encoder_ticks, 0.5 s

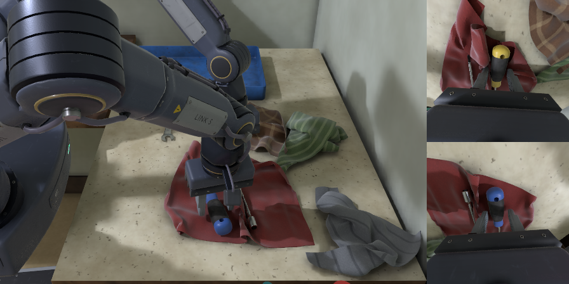R joints 15 49 27 100 -42 45 -62, 470 -120 30, -4 20 -98, -99 -16 1, 45. L joints -19 58 0 85 -17 41 -50, 518 6 26, 2 -14 -99, 99 15 0, 42. Torso joints 489. Base. Camera 398 -712 611, 9 80 -59, 99 -11 0
2222,2610,2357,3186,1565,2565,1345,45,1837,2704,2043,3015,1852,2516,1478,42,489,0,0,2048

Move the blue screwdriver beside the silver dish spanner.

2220,2620,2350,3184,1558,2555,1348,45,1838,2710,2042,3015,1851,2510,1479,42,489,0,0,2048
